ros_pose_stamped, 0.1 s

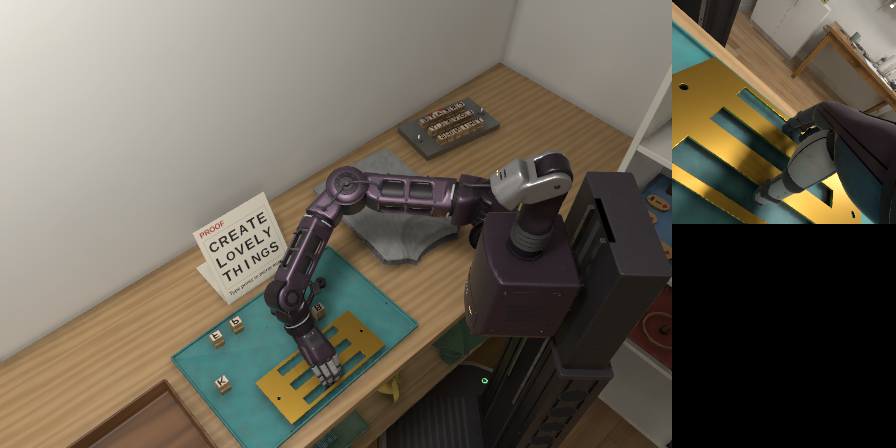R 423 61 26, -3 -4 -100, -70 72 -1, 73, tips 12 -1 106, 17 83 106, 3 86 105, -11 85 102, -24 85 87. Base. Camera 384 696 1246, 1 -65 -76, -100 -3 1
pose: {position: {x: 0.4227, y: 0.0612, z: 0.0262}, orientation: {x: 0.377, y: -0.926, z: 0.015, w: 0.022}}
gripper: {position: 0.0727}
thumb: {thumb_x: 0.0125, thumb_y: -0.0009, thumb_z: 0.1056}
index: {index_x: 0.0175, index_y: 0.0831, index_z: 0.1057}
middle: {middle_x: 0.0033, middle_y: 0.0857, middle_z: 0.1055}
ring: {ring_x: -0.0106, ring_y: 0.0850, ring_z: 0.1024}
little: {little_x: -0.0236, little_y: 0.0849, little_z: 0.0873}
base: {forward: 0.0000, left: 0.0000, turn_left: 0.000}

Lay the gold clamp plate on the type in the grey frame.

pose: {position: {x: 0.4228, y: 0.0608, z: 0.0228}, orientation: {x: 0.377, y: -0.926, z: 0.014, w: 0.022}}
gripper: {position: 0.0769}
thumb: {thumb_x: 0.0125, thumb_y: -0.0054, thumb_z: 0.1049}
index: {index_x: 0.0183, index_y: 0.0841, index_z: 0.1056}
middle: {middle_x: 0.0033, middle_y: 0.0840, middle_z: 0.1054}
ring: {ring_x: -0.0106, ring_y: 0.0848, ring_z: 0.1024}
little: {little_x: -0.0236, little_y: 0.0839, little_z: 0.0883}
